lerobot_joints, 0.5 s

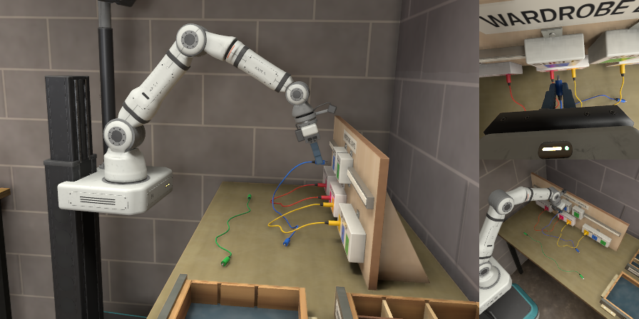R joints 0 33 88 3 39 -8, 725 4 194, 34 3 -94, 9 -100 0, 12. Torso joints 515. Base. Camera 729 -1375 476, -18 96 -21, 98 19 2
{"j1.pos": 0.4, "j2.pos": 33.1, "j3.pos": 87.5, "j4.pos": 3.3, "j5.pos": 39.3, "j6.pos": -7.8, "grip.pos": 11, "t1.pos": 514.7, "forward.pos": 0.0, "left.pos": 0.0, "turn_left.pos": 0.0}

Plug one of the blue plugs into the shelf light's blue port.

{"j1.pos": 0.1, "j2.pos": 36.5, "j3.pos": 81.7, "j4.pos": 3.0, "j5.pos": 41.7, "j6.pos": -7.3, "grip.pos": 0, "t1.pos": 514.7, "forward.pos": 0.0, "left.pos": 0.0, "turn_left.pos": 0.0}
